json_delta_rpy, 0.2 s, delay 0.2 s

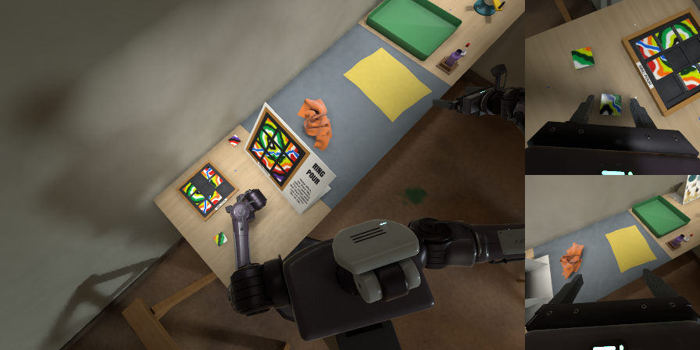R 485 -547 441, 68 6 -73, 11 -99 2, 110. L 359 260 64, 1 44 -90, 100 -2 1, 64. Base. Camera 107 155 1251, 32 -3 -95, -24 -97 -5

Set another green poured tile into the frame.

{}
